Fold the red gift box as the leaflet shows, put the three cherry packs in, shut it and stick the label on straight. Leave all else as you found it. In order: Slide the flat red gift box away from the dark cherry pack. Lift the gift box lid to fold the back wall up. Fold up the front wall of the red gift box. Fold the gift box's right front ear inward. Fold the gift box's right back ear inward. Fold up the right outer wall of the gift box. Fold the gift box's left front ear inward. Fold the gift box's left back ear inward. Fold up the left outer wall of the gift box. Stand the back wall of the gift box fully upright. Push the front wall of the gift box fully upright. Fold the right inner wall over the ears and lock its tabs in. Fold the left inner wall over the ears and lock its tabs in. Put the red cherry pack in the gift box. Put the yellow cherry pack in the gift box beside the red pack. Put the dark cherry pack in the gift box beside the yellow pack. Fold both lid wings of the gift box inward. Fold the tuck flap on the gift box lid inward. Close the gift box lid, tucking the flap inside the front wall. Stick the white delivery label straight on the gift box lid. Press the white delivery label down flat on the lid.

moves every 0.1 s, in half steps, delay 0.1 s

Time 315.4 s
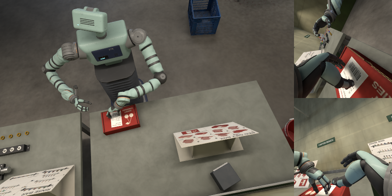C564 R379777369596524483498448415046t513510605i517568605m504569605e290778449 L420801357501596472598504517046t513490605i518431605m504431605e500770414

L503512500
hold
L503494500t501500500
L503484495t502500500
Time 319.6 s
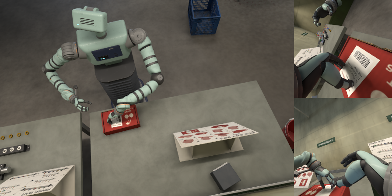C564 R379777369596524484498448415046t513510605i517568605m504569605e290778449 L421800348505596473598500518046t513490605i518431605m504431605e496766410

L491494559
L496508545
L498518517
L500514503
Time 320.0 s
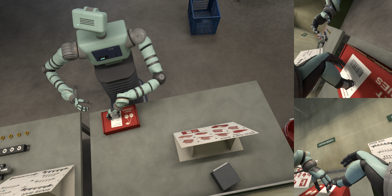C564 R380777369596524483498448415046t513510605i517568605m504569605e290778449 L420800357505596473598500518046t512490605i518431605m504431605e499769412

hold
hold
L507464502
L519428505
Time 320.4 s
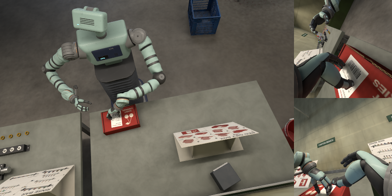C564 R379777369596524484498448415046t513510605i517568605m504569605e290778449 L420798357505596473598500518046t512490605i518432605m504431605e500767412

L554428515499498498500
L590448527e572476534
L609462532500496500500e584484552
L615472533501496502500e584482561
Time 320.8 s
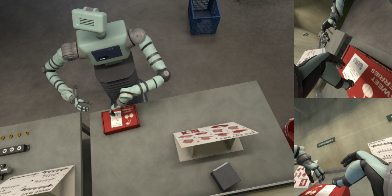C564 R379777369596524484498448415046t513510605i517568605m504569605e290778449 L437786361506596472598500520046t512490605i518431605m504431605e514761418

L615476533501496502500e580480569
L612474532e572476572
L601476528500496500500
L586480525
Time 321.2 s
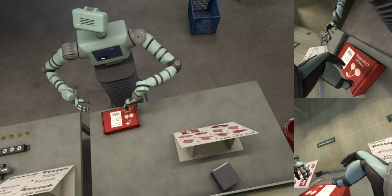C564 R380777369596524484498448415046t513510605i517568605m504569605e290778449 L458782367505596472598501522046t512490605i518431605m504431605e530756433

L551488515
L518494506
L503498500
hold
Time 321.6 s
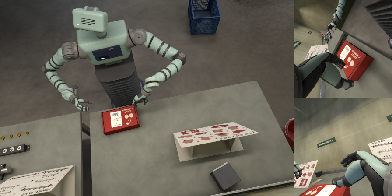C564 R380777369596524483498448415046t513510605i517568605m504569605e290778449 L467780370505596473597501523046t512490605i518431605m504431605e534754438

hold
hold
hold
hold
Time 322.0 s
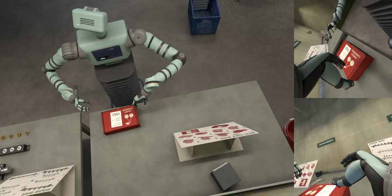C564 R380777369596524483498448415046t513510605i517568605m504569605e290778449 L467780370506596473597501523046t512490605i518431605m504431605e534754438

hold
hold
hold
hold
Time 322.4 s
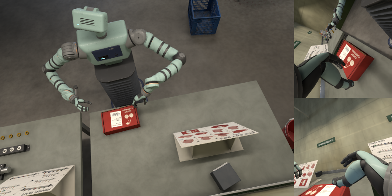C564 R380777369596524483498448415046t513510605i517568605m504569605e290778449 L467780370506596473597501523046t512490605i518431605m504431605e534754438

hold
hold
hold
hold
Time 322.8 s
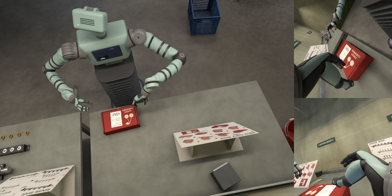C564 R380777369596524483498448415046t513510605i517568605m504569605e290778449 L467780370506596473597501523046t512490605i518431605m504431605e534754438

done
